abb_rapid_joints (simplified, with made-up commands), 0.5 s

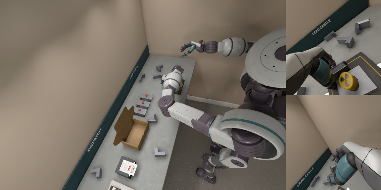R joints -5 74 13 131 27 -58 127, 612 -434 364, 71 45 -54, 53 -85 -1, 54, tips 21 21 153, 33 95 155, 9 96 155. L joints 76 -6 -92 68 35 -86 93, 691 -268 48, -6 3 -100, -96 -26 4, 19, tips 22 -38 153, 34 -78 154, 10 -77 155. Torso joints 566. Base. Camera 135 607 1204, 47 -43 -77, -80 -58 -17
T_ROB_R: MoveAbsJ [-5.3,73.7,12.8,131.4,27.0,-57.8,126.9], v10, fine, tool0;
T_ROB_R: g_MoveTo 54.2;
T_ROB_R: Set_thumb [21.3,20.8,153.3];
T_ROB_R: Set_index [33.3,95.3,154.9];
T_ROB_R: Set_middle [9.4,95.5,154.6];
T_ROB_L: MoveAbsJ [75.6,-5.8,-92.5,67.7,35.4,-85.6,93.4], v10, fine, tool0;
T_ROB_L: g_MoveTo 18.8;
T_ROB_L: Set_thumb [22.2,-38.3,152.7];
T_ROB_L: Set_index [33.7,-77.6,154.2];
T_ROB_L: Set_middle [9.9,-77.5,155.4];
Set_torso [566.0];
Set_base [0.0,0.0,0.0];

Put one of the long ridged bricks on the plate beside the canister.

T_ROB_R: MoveAbsJ [-5.7,73.5,13.4,131.7,27.1,-57.9,126.8], v10, fine, tool0;
T_ROB_R: g_MoveTo 54.1;
T_ROB_R: Set_thumb [21.2,20.9,153.3];
T_ROB_R: Set_index [33.2,94.8,154.9];
T_ROB_R: Set_middle [8.8,95.9,154.6];
T_ROB_L: MoveAbsJ [75.9,-5.7,-92.2,68.3,35.6,-86.4,93.4], v20, fine, tool0;
T_ROB_L: g_MoveTo 3.8;
T_ROB_L: Set_thumb [25.3,-70.1,140.1];
T_ROB_L: Set_index [31.4,-62.0,148.6];
T_ROB_L: Set_middle [8.1,-59.7,147.2];
Set_base [0.1,0.0,0.0];
